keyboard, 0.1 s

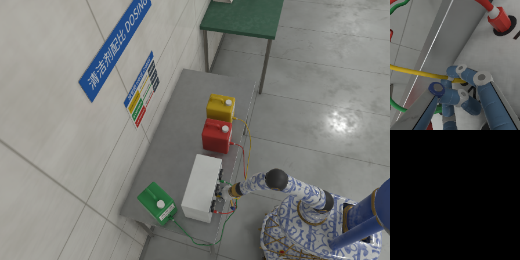R 27 1704 566, -47 87 14, -84 -49 24, 23, tips 0 28 102, 10 -12 141, -10 -11 141. Base. Camera 2559, -6 85 53, 100 8 0

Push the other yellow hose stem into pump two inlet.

> d4 s1 x15
